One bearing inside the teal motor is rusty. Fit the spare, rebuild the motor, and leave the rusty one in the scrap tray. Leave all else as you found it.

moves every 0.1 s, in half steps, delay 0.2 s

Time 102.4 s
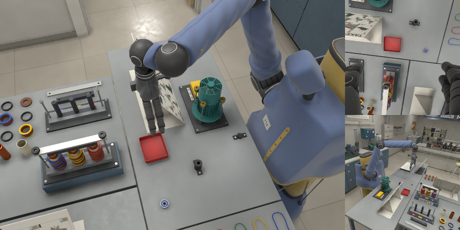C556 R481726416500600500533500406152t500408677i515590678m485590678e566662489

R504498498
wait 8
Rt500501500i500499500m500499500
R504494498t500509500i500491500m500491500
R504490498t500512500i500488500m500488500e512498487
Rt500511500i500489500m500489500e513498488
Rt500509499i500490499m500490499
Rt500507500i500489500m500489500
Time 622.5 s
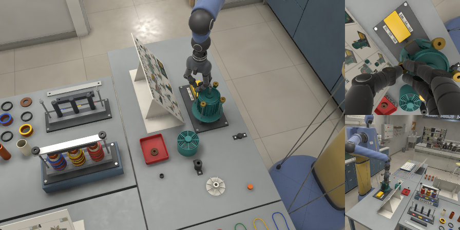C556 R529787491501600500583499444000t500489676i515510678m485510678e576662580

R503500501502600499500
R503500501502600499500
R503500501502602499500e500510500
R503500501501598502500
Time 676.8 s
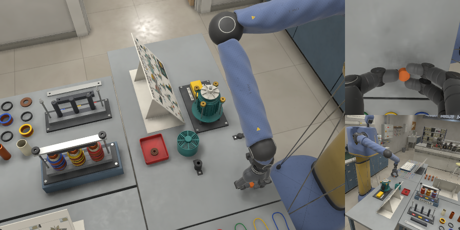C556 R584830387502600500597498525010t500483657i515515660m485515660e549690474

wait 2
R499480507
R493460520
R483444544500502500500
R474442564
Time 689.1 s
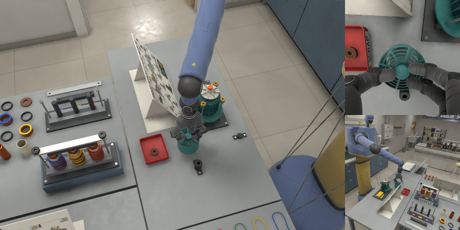C556 R518808437503600501597497524020t500476660i515520661m485518661e549663524

R514390518500518500500e513440538
R519390527502520499500e517444547
R522394538502522499500e522448554
R526398543501522497500
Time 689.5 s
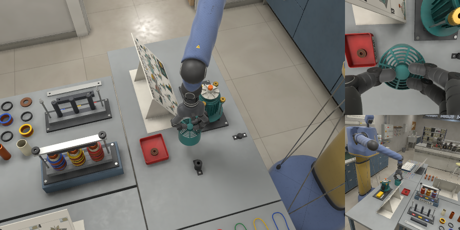C556 R520788441502600500599498514020t500476660i515520661m485518661e552651534

R532404552501522497500
R535410559502524499500
R541418568502524499500
R545424573501524497500e547466583
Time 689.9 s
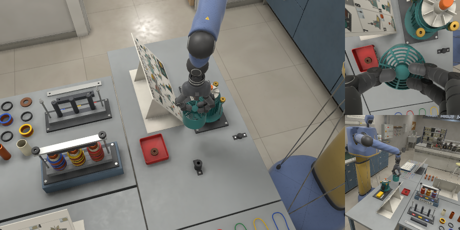C556 R525768451502600500600498499020t500476660i515520661m485518661e559642548

R547436578501522497500
R549444584501520497500
R551462583501516497500e559472582
R548480580501514497500e557474572
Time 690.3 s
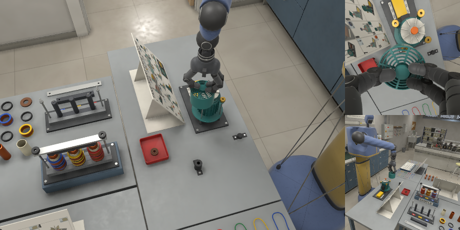C556 R534754467502600499598498482020t500476660i515520661m485518661e570636567

R537502560502510499500e542496554
R526522537502508499500e523516536
R512530514
R504530505
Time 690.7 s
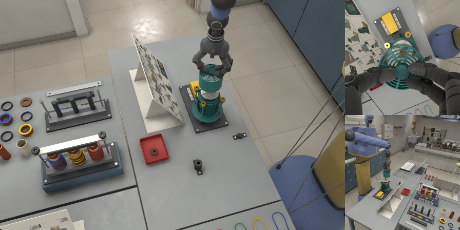C556 R542752482502600499596498473020t500476660i515520661m485518661e579634578

R502516499
hold
hold
hold
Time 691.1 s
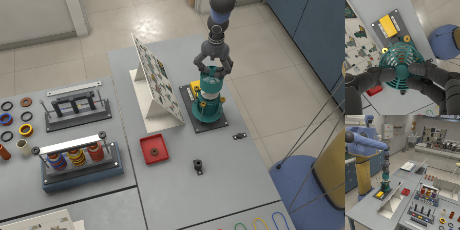C556 R543757483502600499596498472020t500476660i515520661m485518661e578636578

R506512498
R505530496
R505544496
R501546497
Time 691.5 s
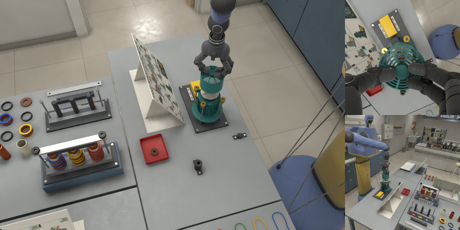C556 R543759483502600499596498472020t500476660i515520661m485518661e577638578

R504546498e493524499
R504544500e493522499
R504536498e496518500
R504526498
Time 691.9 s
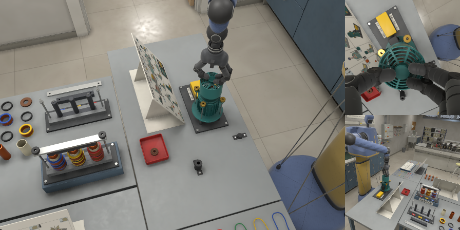C556 R543770483503600500596497472020t500476660i515520661m485518661e575642576

R504516498
R503510497
R504506498
hold
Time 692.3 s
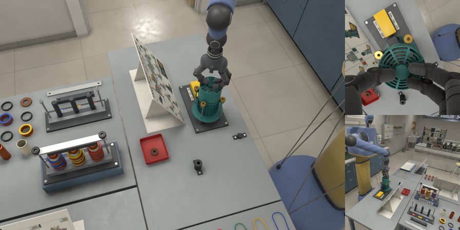C556 R543775483502600500596498472020t500476659i515520661m485518661e574645576

hold
R504500498t500506497i500495498m500495498
Rt500501500i500499500m500499500
Rt500498500i500502500m500502500
Rt500497500i500503500m500503500
Rt500495500i500505500m500505500
